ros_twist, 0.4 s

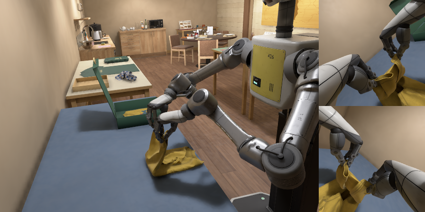R 614 -68 166, 27 15 -95, 90 31 30, 0, tips 17 43 134, 26 55 136, 9 57 136, -11 51 131. L 611 52 166, 27 -14 -95, -90 30 -30, 0, tips 17 -42 134, 27 -54 136, 7 -56 137, -11 -51 131. Base. Camera 791 929 649, -18 -91 -36, -97 22 -7

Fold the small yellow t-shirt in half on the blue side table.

right_twist: {linear: {x: -0.118, y: -0.002, z: -0.046}, angular: {x: 0.06, y: -0.16, z: -0.01}}
right_gripper: {position: 0.000}
right_thumb: {thumb_x: 0.000, thumb_y: 0.000, thumb_z: 0.000}
right_index: {index_x: 0.000, index_y: 0.000, index_z: 0.000}
right_middle: {middle_x: 0.000, middle_y: 0.000, middle_z: 0.000}
right_ring: {ring_x: 0.000, ring_y: 0.000, ring_z: 0.000}
left_twist: {linear: {x: -0.118, y: -0.002, z: -0.046}, angular: {x: -0.06, y: -0.16, z: 0.01}}
left_gripper: {position: 0.000}
left_thumb: {thumb_x: 0.000, thumb_y: 0.000, thumb_z: 0.000}
left_index: {index_x: 0.000, index_y: 0.000, index_z: 0.000}
left_middle: {middle_x: 0.000, middle_y: 0.000, middle_z: 0.000}
left_ring: {ring_x: 0.000, ring_y: 0.000, ring_z: 0.000}
cmd_vel: {linear: {x: 0.000, y: 0.000}, angular: {z: 0.000}}
